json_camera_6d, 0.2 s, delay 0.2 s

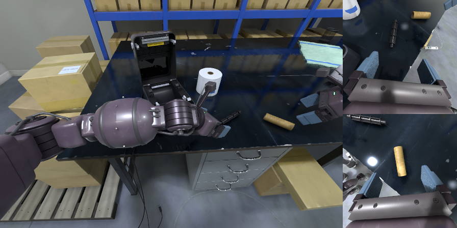R 477 -13 499, -39 34 85, 60 -61 52, 94. L 140 26 475, 71 12 70, 54 55 -64, 94. Camera 453, 0 -70 -71
{"right": {"position": [0.477, -0.013, 0.499], "rotation": [-0.693, -0.720, -0.035, 0.604, -0.606, 0.518], "gripper": 0.094}, "left": {"position": [0.140, 0.026, 0.475], "rotation": [0.460, -0.826, -0.326, 0.539, 0.552, -0.637], "gripper": 0.094}}

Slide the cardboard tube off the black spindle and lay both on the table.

{"right": {"position": [0.484, -0.016, 0.487], "rotation": [-0.692, -0.721, -0.033, 0.603, -0.603, 0.522], "gripper": 0.094}, "left": {"position": [0.133, 0.027, 0.461], "rotation": [0.461, -0.826, -0.324, 0.538, 0.551, -0.638], "gripper": 0.094}}
